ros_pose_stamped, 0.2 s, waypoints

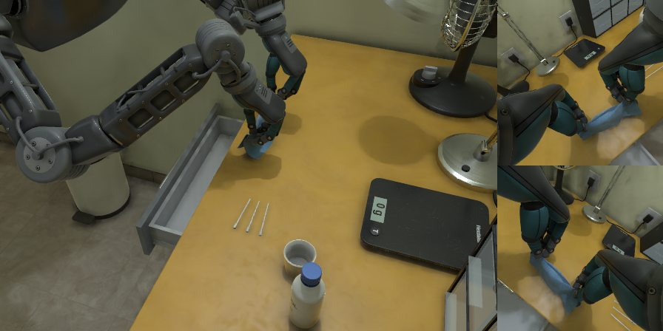R 555 -70 974, -24 5 -97, 93 31 -21, 0, tips 15 39 125, 21 52 126, 4 50 125, -13 47 121. L 544 35 989, -20 -12 -97, -98 -1 20, 0, tips 16 -41 125, 22 -52 126, 3 -49 126, -12 -47 122. Base. Camera 865 -679 1561, -34 62 -71, 88 48 0
right_pose: {position: {x: 0.5549, y: -0.0698, z: 0.9735}, orientation: {x: -0.587, y: -0.800, z: 0.052, w: 0.113}}
right_gripper: {position: 0.0000}
right_thumb: {thumb_x: 0.0146, thumb_y: 0.0389, thumb_z: 0.1246}
right_index: {index_x: 0.0213, index_y: 0.0516, index_z: 0.1257}
right_middle: {middle_x: 0.0037, middle_y: 0.0503, middle_z: 0.1251}
right_ring: {ring_x: -0.0127, ring_y: 0.0470, ring_z: 0.1214}
left_pose: {position: {x: 0.5441, y: 0.0348, z: 0.9895}, orientation: {x: 0.711, y: -0.694, z: -0.030, w: 0.114}}
left_gripper: {position: 0.0000}
left_thumb: {thumb_x: 0.0156, thumb_y: -0.0407, thumb_z: 0.1250}
left_index: {index_x: 0.0221, index_y: -0.0521, index_z: 0.1260}
left_middle: {middle_x: 0.0035, middle_y: -0.0493, middle_z: 0.1256}
left_ring: {ring_x: -0.0125, ring_y: -0.0473, ring_z: 0.1219}
base: {forward: 0.0000, left: 0.0000, turn_left: 0.000}

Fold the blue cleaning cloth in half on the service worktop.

right_pose: {position: {x: 0.5556, y: -0.0708, z: 0.9727}, orientation: {x: -0.587, y: -0.798, z: 0.066, w: 0.121}}
right_thumb: {thumb_x: 0.0159, thumb_y: 0.0517, thumb_z: 0.1202}
right_index: {index_x: 0.0205, index_y: 0.0446, index_z: 0.1231}
right_middle: {middle_x: 0.0040, middle_y: 0.0486, middle_z: 0.1240}
right_ring: {ring_x: -0.0126, ring_y: 0.0472, ring_z: 0.1211}
left_pose: {position: {x: 0.5443, y: 0.0353, z: 0.9892}, orientation: {x: 0.710, y: -0.691, z: -0.043, w: 0.128}}
left_thumb: {thumb_x: 0.0165, thumb_y: -0.0551, thumb_z: 0.1199}
left_index: {index_x: 0.0206, index_y: -0.0432, index_z: 0.1227}
left_middle: {middle_x: 0.0039, middle_y: -0.0461, middle_z: 0.1240}
left_ring: {ring_x: -0.0125, ring_y: -0.0480, ring_z: 0.1219}
